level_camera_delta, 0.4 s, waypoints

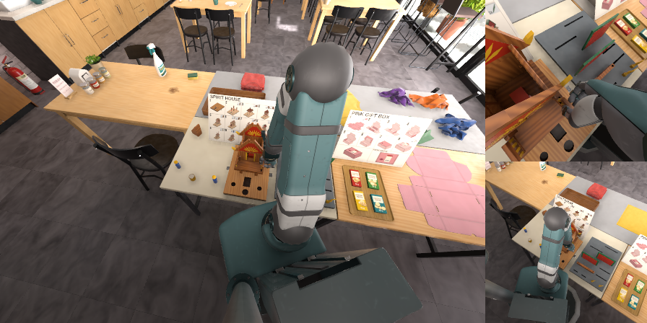R 83 718 437, -61 78 15, 79 60 9, 2, tips 19 60 114, 22 76 99, 5 78 105. Base. Head -17 58. Camera 864, 0 85 53, 100 0 0

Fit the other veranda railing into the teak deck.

R499506500500500500498t501513490i500497500m500497500 B500500500
